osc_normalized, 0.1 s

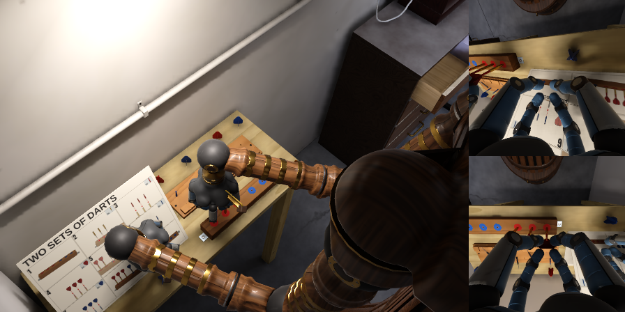R 520 137 159, 2 -1 -100, 71 71 0, 24, tips 0 -23 178, 22 0 178, 0 21 178, -22 0 178. L 549 322 110, 11 -38 -92, -60 71 -36, 24, tips 0 22 179, 22 0 179, 0 -22 179, -21 0 179. Base. Camera 46 575 1431, 37 -40 -84, -70 -71 3

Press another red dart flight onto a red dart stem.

[-0.001, 0.001, 0.007, 0.000, 0.000, 0.000, 0.73, 0.000, 0.013, 0.003, -0.011, 0.000, 0.001, 0.000, -0.014, 0.002, 0.009, 0.000, 0.005, 0.000, -0.003, 0.000, 0.000, 0.000, 0.000, 0.75, 0.000, 0.000, 0.000, 0.000, 0.000, 0.000, 0.000, 0.000, 0.000, 0.000, 0.000, 0.000, 0.000, 0.000, 0.000]
